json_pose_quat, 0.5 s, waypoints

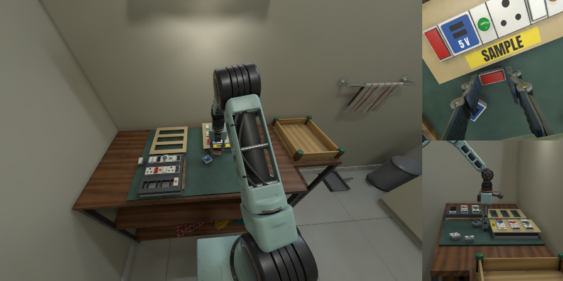R 569 49 59, 0 0 -100, -11 -99 0, 44. Base. Camera 2 129 709, 71 -5 -70, -8 -100 0
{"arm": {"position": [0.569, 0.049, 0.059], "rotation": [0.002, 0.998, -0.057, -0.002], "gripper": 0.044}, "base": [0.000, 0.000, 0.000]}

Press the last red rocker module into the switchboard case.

{"arm": {"position": [0.565, 0.058, 0.099], "rotation": [0.002, 0.998, -0.061, 0.000], "gripper": 0.033}}
